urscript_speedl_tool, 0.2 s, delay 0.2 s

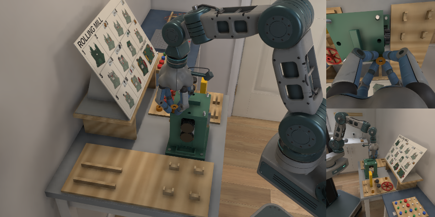R 38 676 834, -2 100 -1, -87 -2 -50, 21, tips 0 -20 158, 21 0 157, 0 19 158, -19 0 157. Base. Camera 849, 0 63 77, 100 0 0

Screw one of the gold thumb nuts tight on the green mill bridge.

speedl(in_tool([-0.001, -0.001, 0.005, 0.01, -0.05, 2.23]), a=5)
rq_move(246)
set_thumb([0.000, 0.000, 0.000])
set_index([0.000, 0.000, 0.000])
set_middle([0.000, 0.000, 0.000])
set_ring([0.000, 0.000, 0.000])
set_base([0.000, 0.000, 0.00])
